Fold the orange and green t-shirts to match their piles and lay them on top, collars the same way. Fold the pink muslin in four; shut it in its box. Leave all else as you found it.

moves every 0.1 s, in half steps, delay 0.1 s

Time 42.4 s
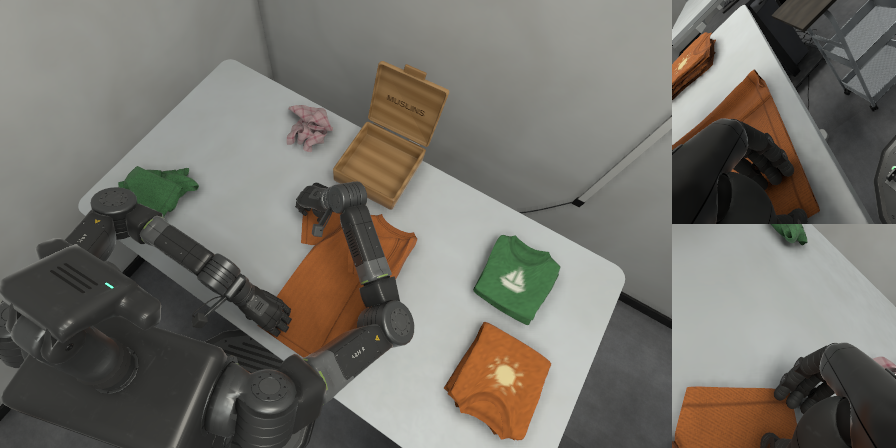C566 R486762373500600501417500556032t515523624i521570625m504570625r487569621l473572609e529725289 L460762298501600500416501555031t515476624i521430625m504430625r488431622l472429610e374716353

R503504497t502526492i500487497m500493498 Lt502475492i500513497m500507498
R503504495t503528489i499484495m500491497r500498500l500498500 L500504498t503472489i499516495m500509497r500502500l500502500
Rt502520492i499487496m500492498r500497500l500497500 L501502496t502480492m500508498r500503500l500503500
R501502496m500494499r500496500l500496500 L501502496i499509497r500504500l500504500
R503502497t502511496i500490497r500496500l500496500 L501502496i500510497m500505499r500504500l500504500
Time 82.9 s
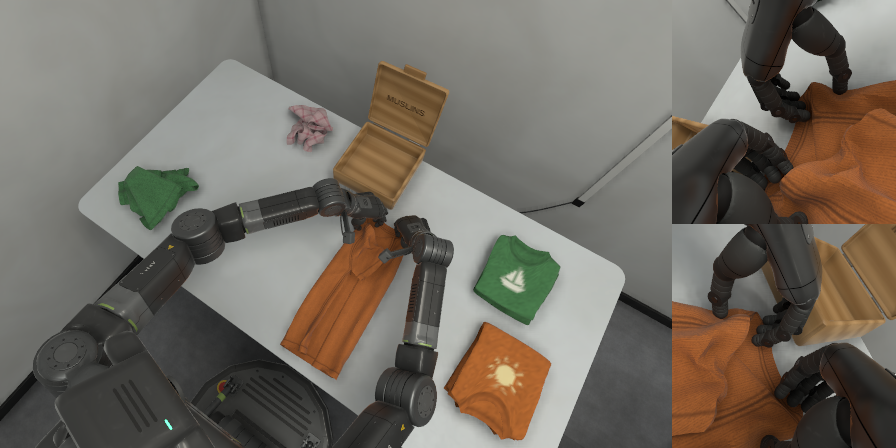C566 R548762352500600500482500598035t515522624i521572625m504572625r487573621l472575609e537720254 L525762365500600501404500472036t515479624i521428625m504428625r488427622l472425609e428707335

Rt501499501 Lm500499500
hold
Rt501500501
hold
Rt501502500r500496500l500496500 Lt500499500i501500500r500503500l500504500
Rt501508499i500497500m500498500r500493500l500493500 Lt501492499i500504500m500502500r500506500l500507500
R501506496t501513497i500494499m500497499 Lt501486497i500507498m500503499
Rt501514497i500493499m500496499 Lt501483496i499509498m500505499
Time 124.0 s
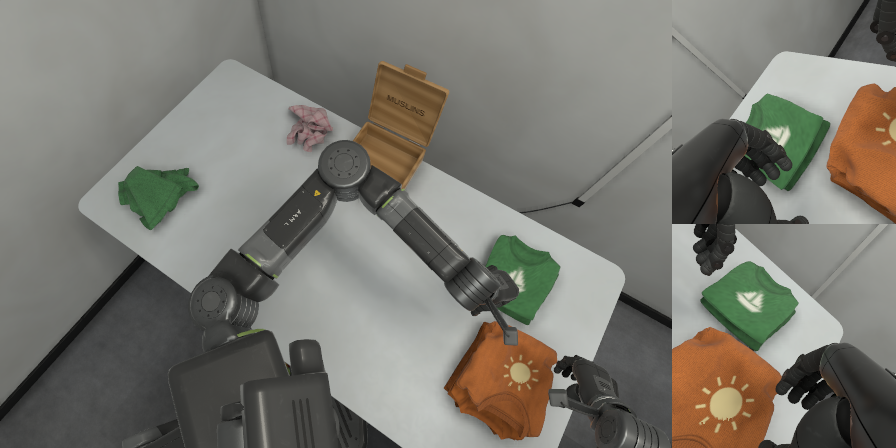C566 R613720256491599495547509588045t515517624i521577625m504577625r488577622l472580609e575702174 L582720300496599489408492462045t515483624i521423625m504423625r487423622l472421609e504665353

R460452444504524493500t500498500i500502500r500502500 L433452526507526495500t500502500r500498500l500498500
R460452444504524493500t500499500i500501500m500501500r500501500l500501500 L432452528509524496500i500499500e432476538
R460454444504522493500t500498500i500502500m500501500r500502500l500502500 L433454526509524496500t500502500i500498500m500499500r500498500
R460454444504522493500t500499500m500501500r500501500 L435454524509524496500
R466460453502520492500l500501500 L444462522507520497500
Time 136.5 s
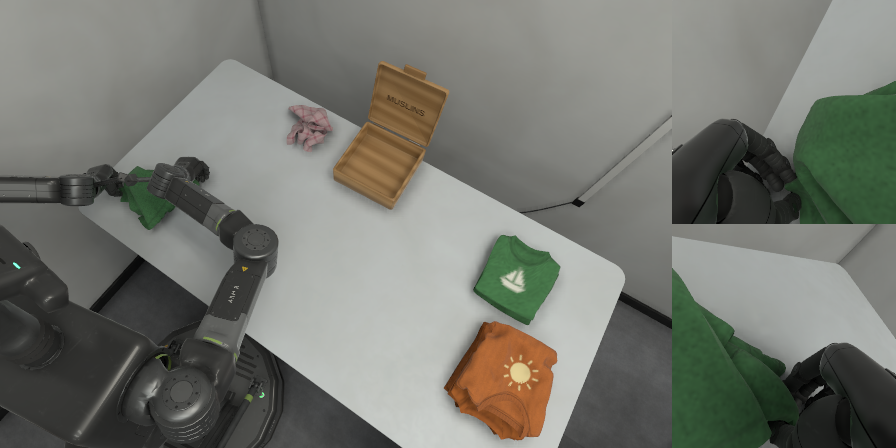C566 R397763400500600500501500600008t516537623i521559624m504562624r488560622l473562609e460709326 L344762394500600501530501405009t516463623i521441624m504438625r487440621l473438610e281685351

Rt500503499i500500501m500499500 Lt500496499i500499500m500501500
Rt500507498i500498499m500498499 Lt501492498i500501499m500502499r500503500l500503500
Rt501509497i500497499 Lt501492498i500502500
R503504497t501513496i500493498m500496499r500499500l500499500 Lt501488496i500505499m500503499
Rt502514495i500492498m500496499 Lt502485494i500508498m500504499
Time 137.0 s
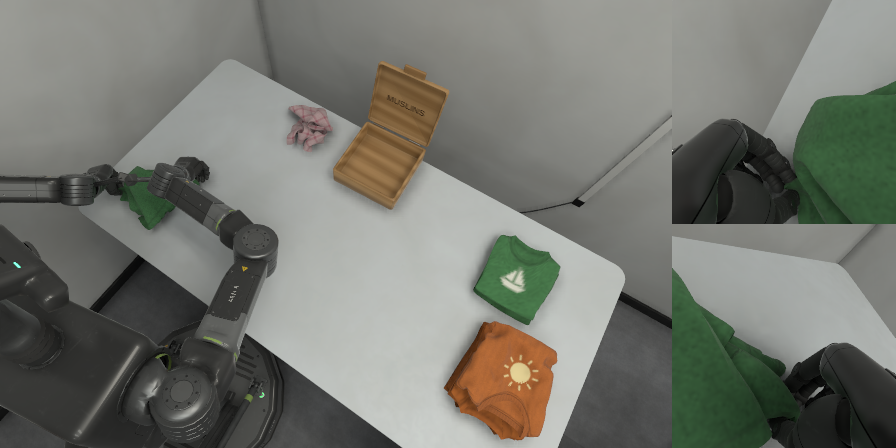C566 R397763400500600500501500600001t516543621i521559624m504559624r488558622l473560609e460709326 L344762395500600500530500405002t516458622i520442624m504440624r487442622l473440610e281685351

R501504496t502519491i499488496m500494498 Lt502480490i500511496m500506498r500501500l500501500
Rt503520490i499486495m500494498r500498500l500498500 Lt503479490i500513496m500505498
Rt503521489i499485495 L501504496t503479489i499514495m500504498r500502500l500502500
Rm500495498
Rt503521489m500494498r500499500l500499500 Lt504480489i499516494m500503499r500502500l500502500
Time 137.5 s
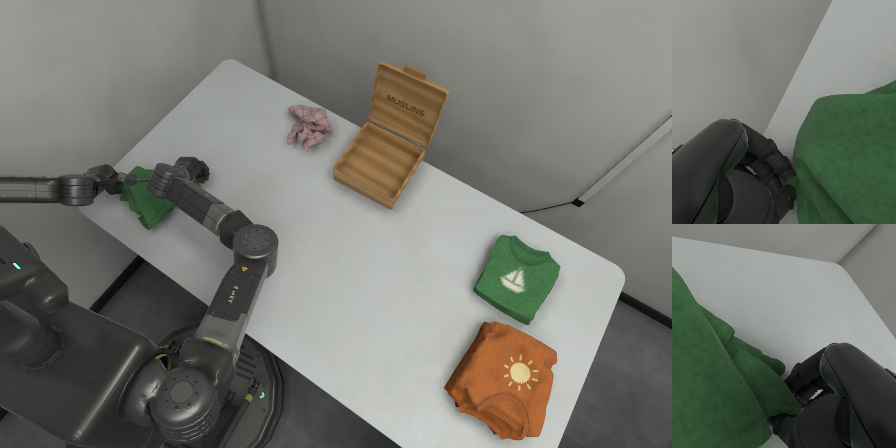C566 R397763400500600500501500600000t516545621i521559625m504557623r488555622l472557609e460709326 L345762394500600500530500405000t514453620i521441624m504446622r487444622l472442610e281685351

Rt503522489i499484494r500498500l500499500 L498504498t504481490
Rm501494498 Li499516494
Rl500498500
Lt504482491r500501500
Ri499483494 L501504496
hold
Rt503523488m500494497 Ll500501500
Rm500493497r500499500 Lt505482490i499517494m501504499
Ri499483493
hold
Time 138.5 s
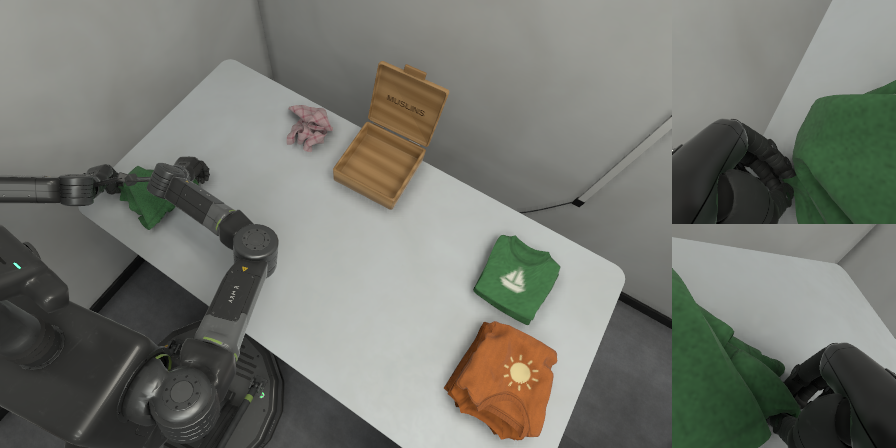C566 R397762400500600501501499600000t516544622i521558625m504556624r488553622l472555609e460709326 L344762394500600500530500405000t514451620i522442625m505446623r487446622l472444610e281685351

Lt505481490
Lr500501500
R501502496 L501500496l500501500
R501496496 L501494496m500504498
R500490498 L500490498
R502484498 L500484498t504481490i497517493
R507476495 L500476498500502500500
R516470491 L502470500500504500500
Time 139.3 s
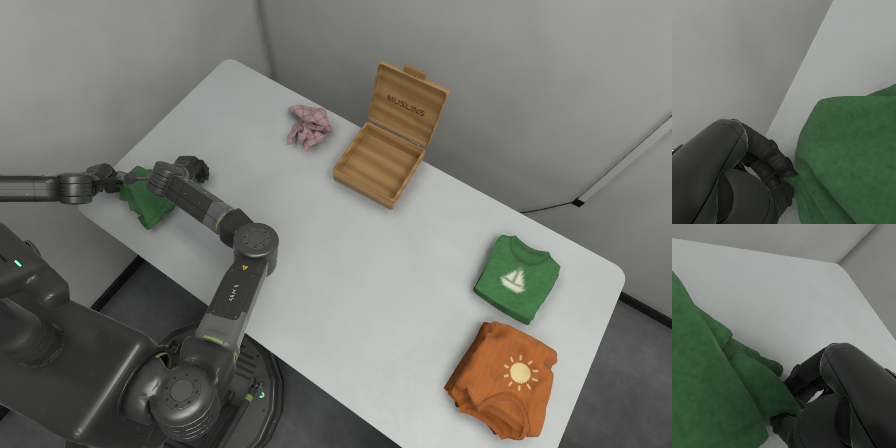C566 R398761400500600500501500600000t516544622i521558625m504556624r488553622l472555609e461708326 L344760394500600500530500405000t513451620i521441625m504446623r487447622l472445610e280684350

R523464491 L502466502500506500500m500505498
R527464492 L500464502500508500500i500518493
R525464491 L500464502500508500500
R525464491 L499464504500506500500
R523464491 L500466502500506500500t505480490
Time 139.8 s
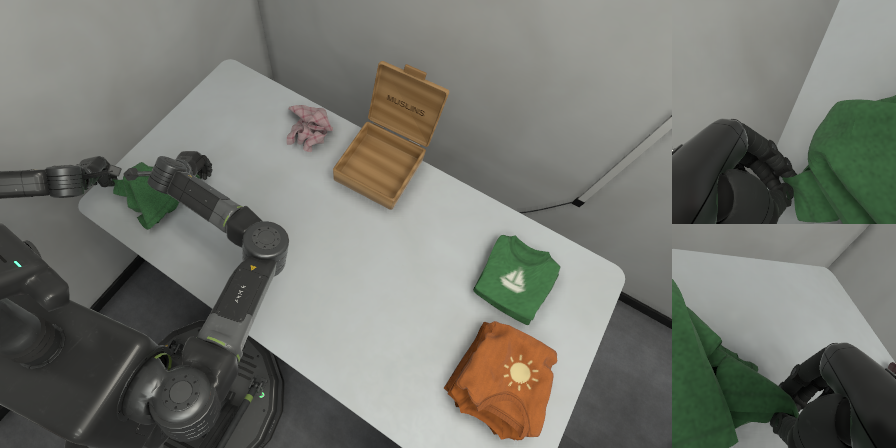C566 R403752398500600500501500600000t516544622i521558625m504556624r488553622l472555609e468704325 L344752395500600500524500403000t514451620i523441625m504446623r487447622l472445610e277682347

R525464491 L502466502500508500500r500501500
R530460486e530476496 L508460502502510500500l500501500
R537454482502500498500 L516452502504510501500
R542446479506502499500 L522446503506512499500
R540446478506502501500 L524446503506512499500m501505498
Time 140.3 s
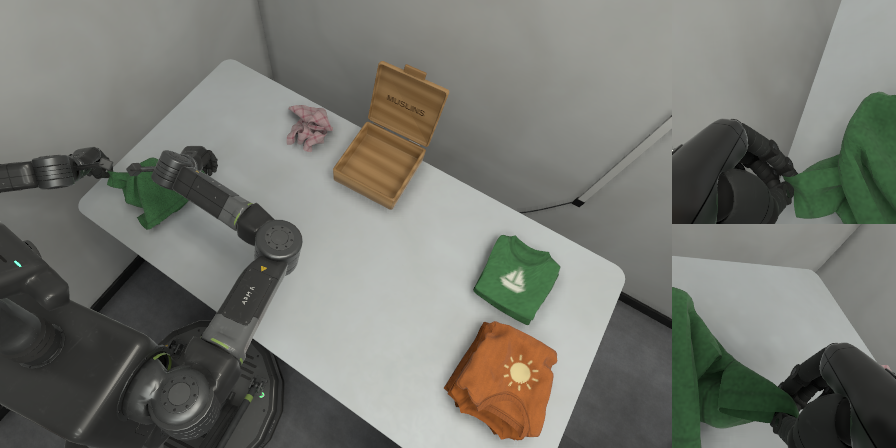C566 R411742395501600501501499600000t516544622i521558625m504556624r488553622l472555609e477699323 L346741396500600501516501401000t514450620i523441626m504446623r487448622l472446610e276680345

R542444479506502499500 L522446503508512502500
R540448478506502499500 L522446501506512501500i497519492
R540448478506504499500 L524448503506512499500e505482505
R542446479506502499500 L524446503506512499500
R542446477506502499500 L522446503508512502500t505481489
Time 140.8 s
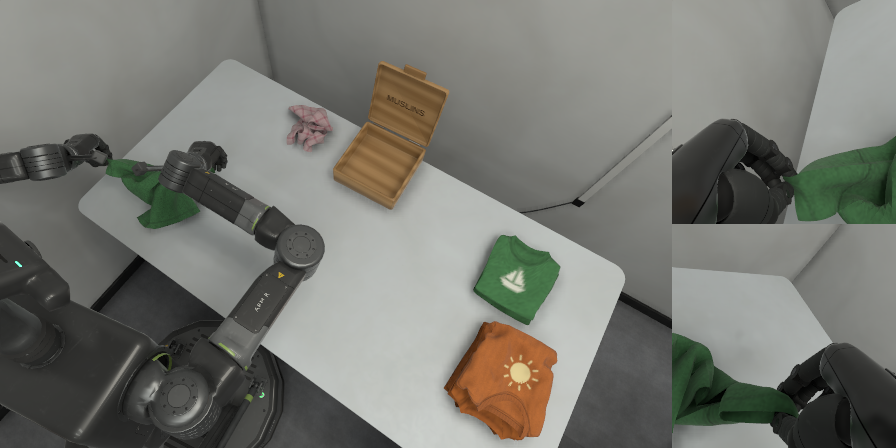C566 R421728390501600508504492600000t516545622i521558625m504556624r488553622l472555609e487693318 L352728398500600507505507400000t514450620i522441626m505446624r487448622l472446610e277677346

R542448477506502501500e535474479 L522448501506512501500
R540448478504502501500 L522448503506512499500
R540448478504502499500 L522446503506512499500
R528460484504502499500 L516460502
L509482498502504500500
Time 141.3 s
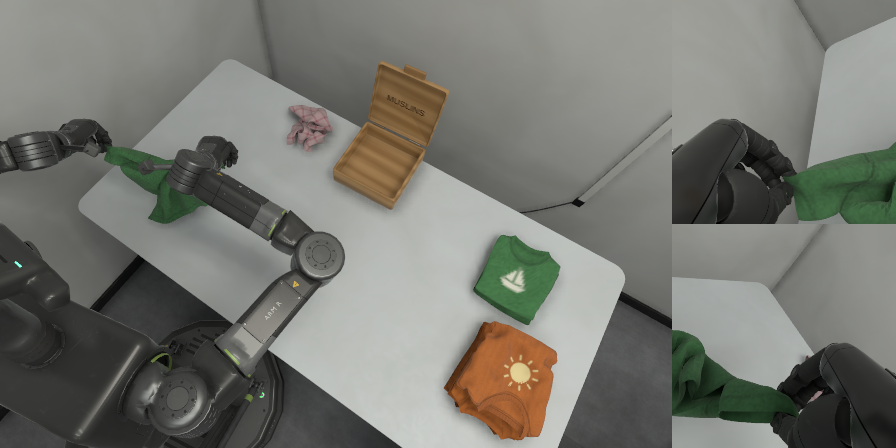C566 R432715385501599513506487599000t516545622i521558625m504556624r488553622l472555609e496688312 L357715399501599513495513401000t514450620i522441626m505446624r487448622l472446610e279674348

R503496497 L502496498
hold
hold
hold
hold
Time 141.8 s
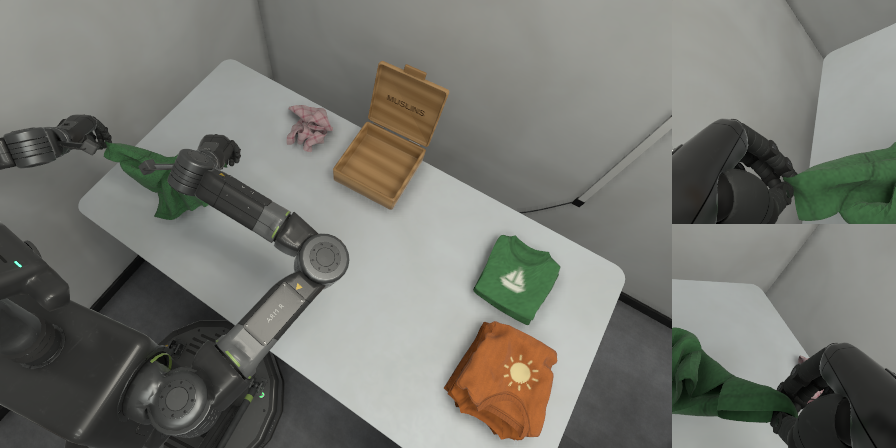C566 R432714385501599513506487599000t516545622i521558625m504556624r488553622l472555609e496688312 L358714399501599513494513401000t514450620i522441626m505446624r487448622l472446610e279674348

hold
hold
hold
hold
hold
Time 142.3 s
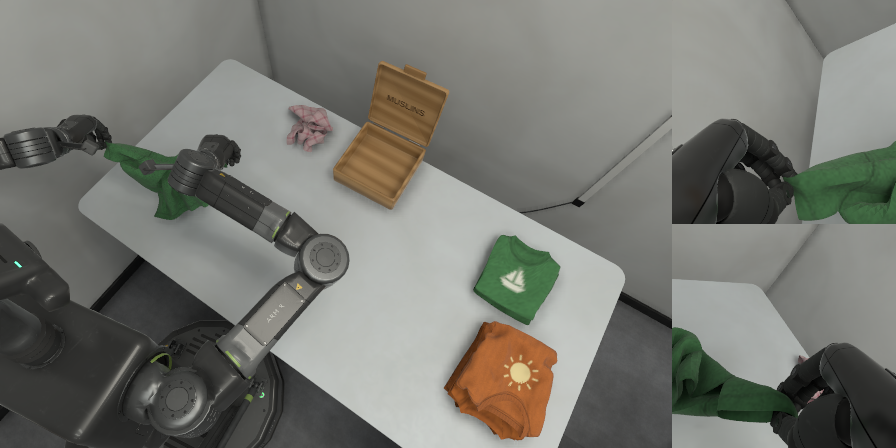C566 R432714385501599513506487599000t516545622i521558625m504556624r488553622l472555609e496688312 L358714399501599513494513401000t514450620i522441626m505446624r487448622l472446610e279674348

hold
R519476482504504501500 L513476497504506499500
R537454463508506500500 L524454495509512498500
R547442455511508498500 L531442491511516498500
R547446455511508498500 L531442491511516498500
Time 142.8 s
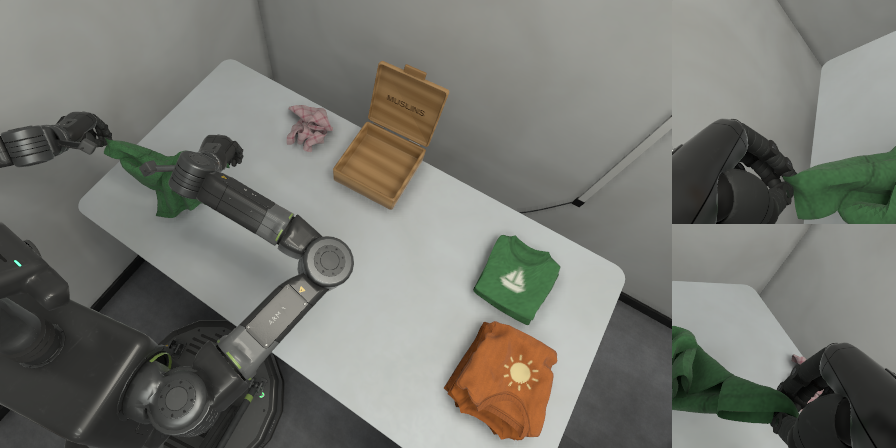C566 R437708380502599517509483598000t516545622i521558625m504556624r488553622l472555609e501685307 L361708399502599517488517402000t514450620i522441626m505446624r487448622l472446610e280672349

R545446457511508498500e535474463 L528444494511516498500e505480503
R545446457508508500500e536470459 L528446496509516496500
R545446457508508500500e532474460 L528446496509516496500
R545446455509508498500 L528446494509514498500
R545444455511508498500 L528444494511516498500
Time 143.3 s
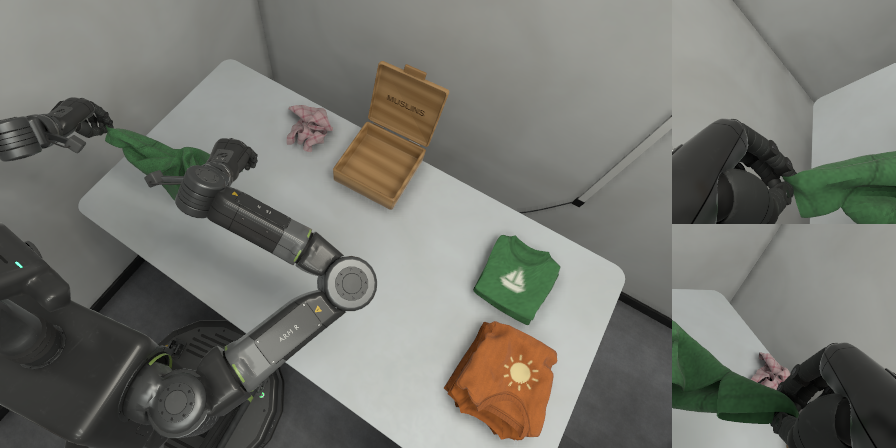C566 R449694370504597525516474595000t515545622i521558625m504556624r488553622l472555609e510679297 L368694398508597525475526407000t514450620i522441626m505446624r487448622l472446610e282668350

R547444455511508498500 L530444493511516498500
R545446457508508500500 L528444492511516496500
R545446457508508500500 L528444492509516496500
R543446456509508498500 L533444491509514496500
R543444456507508497500 L538444488509512496500
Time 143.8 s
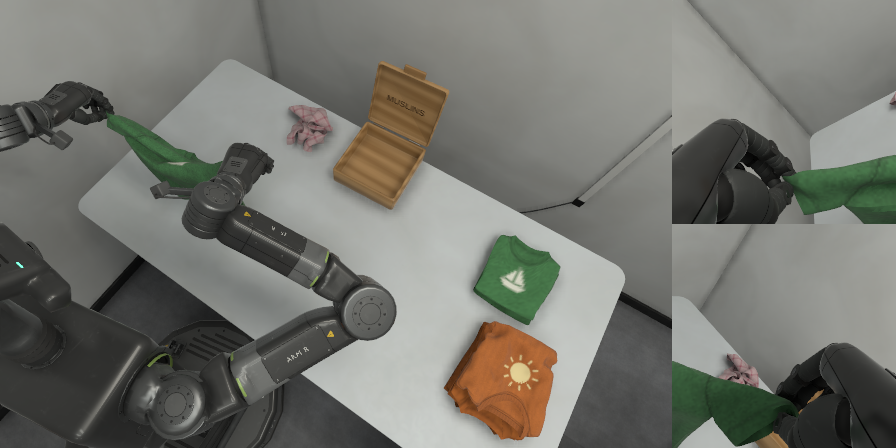C566 R461680359507594534522465591000t515545622i521558625m504556624r488553622l472555609e517674285 L376680397514594531463534414000t514450620i522441626m505446624r487448622l472446610e285664352

R543444454507508497500 L540444487507512495500e522472511
R543442454507508497500 L540442485507512497500e523466509
R543442454507508497500 L540442485507512497500
R543444456507508497500 L538444484507512495500
R543444456509508498500 L538444486508512494500
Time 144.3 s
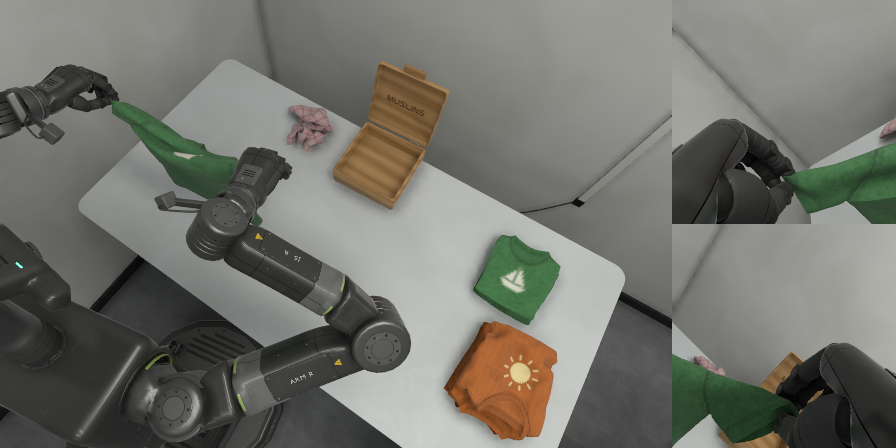C566 R472666348512591539527459587000t515545622i521558625m504556624r488553622l472555609e521669273 L387665394520591536455541421000t514450620i522441626m505446624r487448622l472446610e291656355

R541444456507508497500e508482455 L538444486507512495500
R541442454507510495500e506478456 L538442484507512495500
R541442456507510495500 L540442485507512495500
R541444456507508497500 L538444486507512495500
R538446459507506497500 L536446488507512495500
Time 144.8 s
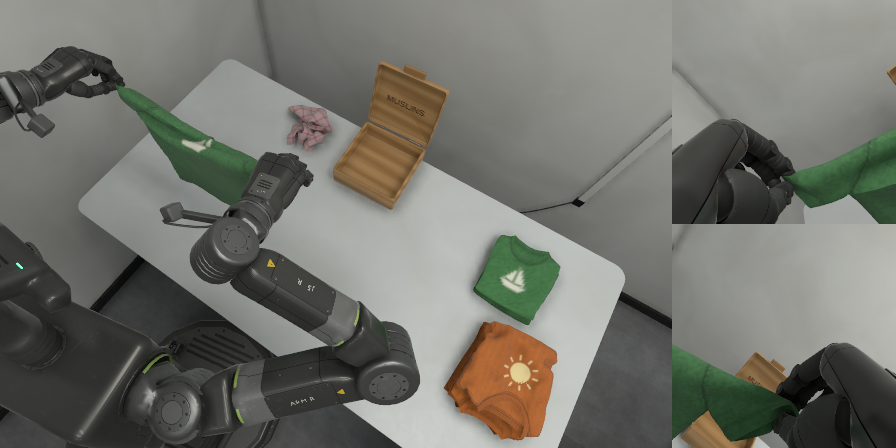C566 R483651337518588544533453582000t515545622i521558625m504556624r488553622l472555609e522666262 L398651391528588539449547429000t514450620i522441626m505446624r487448622l472446610e299650357

R525466473504504499500 L523464491
R509486488
R498496498
hold
hold
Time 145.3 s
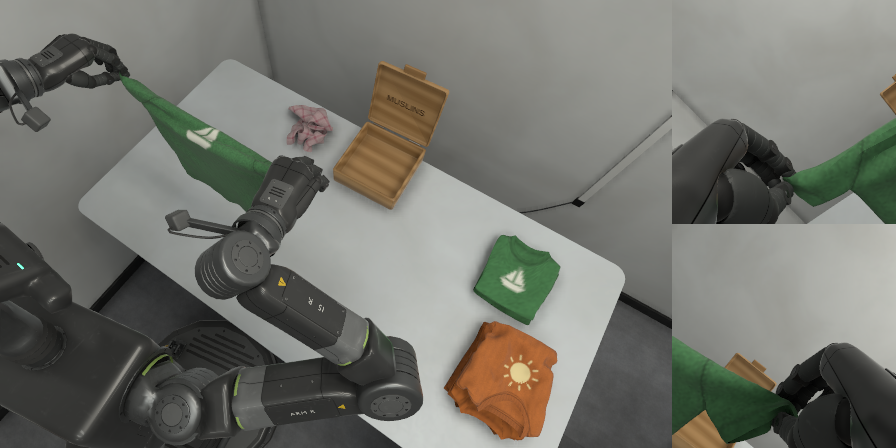C566 R488646333520587546534450580000t515545622i521558625m504556624r488553622l472555609e522665259 L402645390531587540446550432000t514450620i522441626m505446624r487448622l472446610e301648358

hold
hold
L497498497
R496498499
hold
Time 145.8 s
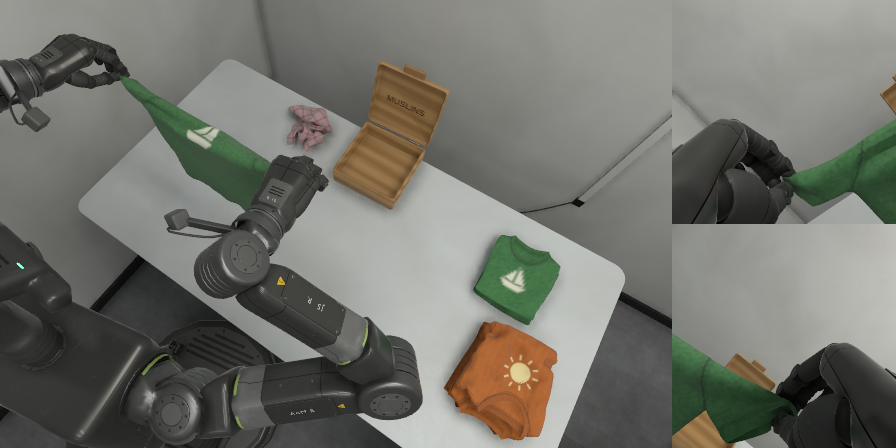C566 R488646333520587546535450580000t515545622i521558625m504556624r488553622l472555609e522665259 L402645390531587540446550432000t514450620i522441626m505446624r487448622l472446610e301648358

hold
hold
hold
hold
hold
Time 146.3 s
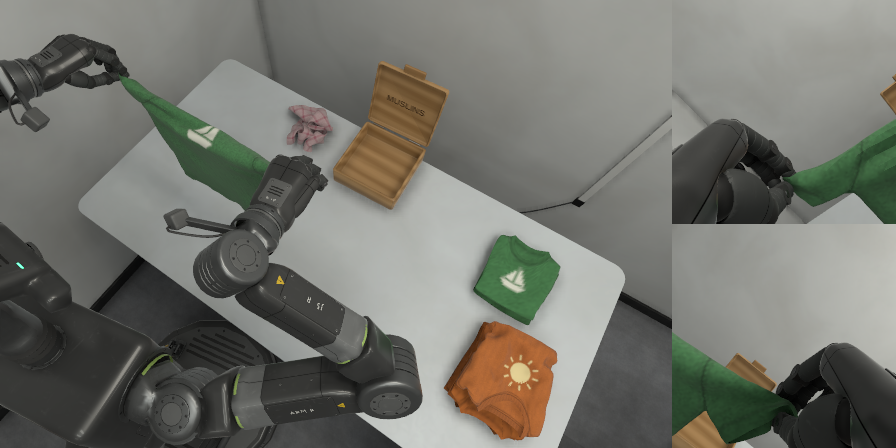C566 R487646333520587546535450580000t515545622i521558625m504556624r488553622l472555609e522665259 L402645390531587540446550432000t514450620i522441626m505446624r487448622l472446610e301648358

hold
R498498498
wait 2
R540504505 L539506507500504500500
R581512514502498500500 L581512514500506500500e562482524
R607518516502496500500 L607518518500506500500e582480529
R607516516 L607516518500506500500e584486527
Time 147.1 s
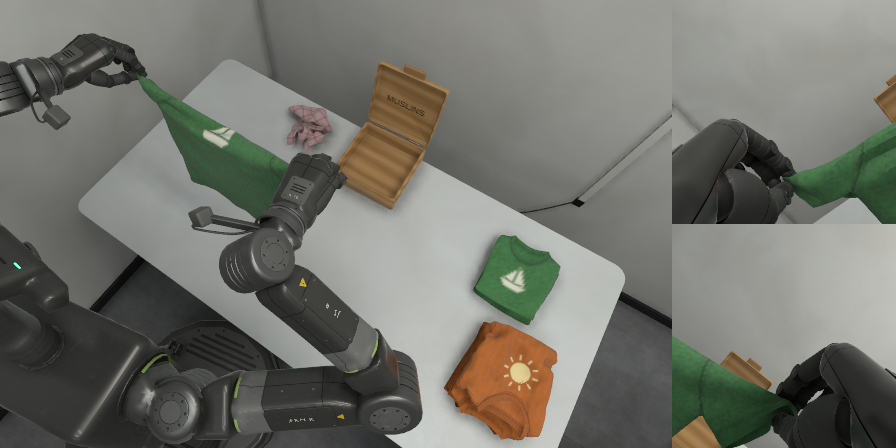C566 R501648335519587546533450580000t515545622i521558625m504556624r488553622l472555609e524671251 L415648392532587538444550434000t514450620i522441626m505446624r487448622l472446610e311645362

R601514515502496500500 L602516519500506498500e584494525
R596514518 L598514518500506498500e586494520
R596514518502496498500 L598516518502506498500e589498516
R594514519 L596516522502506498500e585504513
R571522529 L571522533500504498500e565510511
